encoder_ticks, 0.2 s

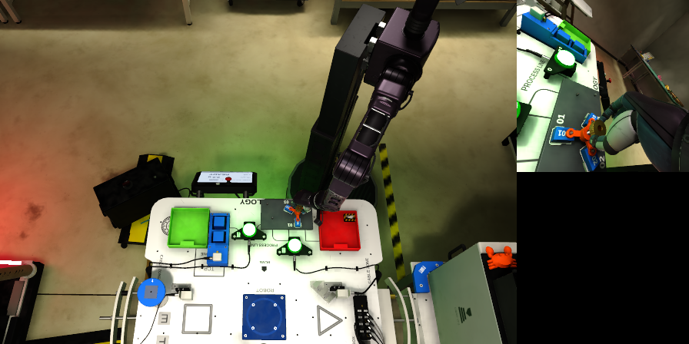R joints 3 91 -96 99 -98 36 12, -50 -476 80, -3 1 -100, -100 3 3, 13, tips 13 22 104, 13 56 106, 6 38 53, -8 36 47, -18 35 43. Torso joints 880. Base. Camera 93 -1065 1523, -22 40 -89, 87 49 0
2083,3084,955,3171,929,2462,2184,13,13,22,104,13,56,106,6,38,53,-8,36,47,-18,35,43,880,0,0,2048

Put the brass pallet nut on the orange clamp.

2078,3081,950,3172,910,2447,2199,0,14,34,100,15,43,102,6,38,53,-8,35,48,-18,35,43,880,0,0,2048
